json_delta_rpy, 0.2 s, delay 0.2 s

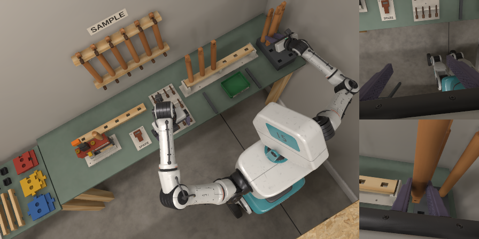R 646 -483 203, 82 -4 -58, -5 -100 0, 31. L 381 303 485, 0 0 -100, 0 -100 0, 128. Base. Camera 13 348 1631, 33 -8 -94, -53 -84 -12

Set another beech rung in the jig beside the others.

{"right": {"position": {"x": 10.9, "y": 44.2, "z": -0.3}, "grip": 0.00}}
